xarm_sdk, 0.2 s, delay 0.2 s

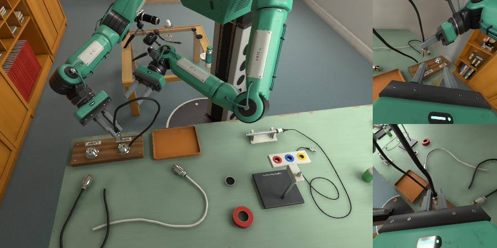R 645 157 143, -21 71 -67, 97 22 -7, 14. L 521 75 150, 94 21 -28, 23 -97 3, 46. Camera 796 665 731, -43 -49 -76, -74 67 0
right.set_servo_cartesian([644.6, 157.5, 142.5, -173.9, -47.6, 98.3])
right.set_gripper_position(105)
left.set_servo_cartesian([521.2, 75.4, 149.9, 173.5, -73.4, 19.6])
left.set_gripper_position(352)

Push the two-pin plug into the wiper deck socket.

right.set_servo_cartesian([637.6, 152.8, 124.6, -178.1, -50.1, 109.7])
right.set_gripper_position(0)
left.set_servo_cartesian([521.4, 75.4, 149.9, 173.5, -73.5, 19.5])
